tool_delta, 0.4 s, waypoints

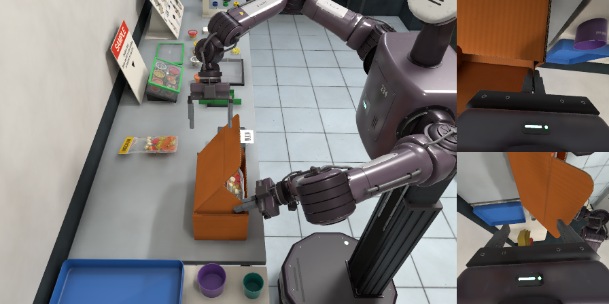R -40 722 827, 2 82 -57, 100 -2 0, 100. L 44 913 669, -88 47 -2, 3 2 -100, 2. Base. Camera 1078, 1 71 70, 100 -2 0

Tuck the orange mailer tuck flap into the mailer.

R509519517 L500500501500500499498 B500500500
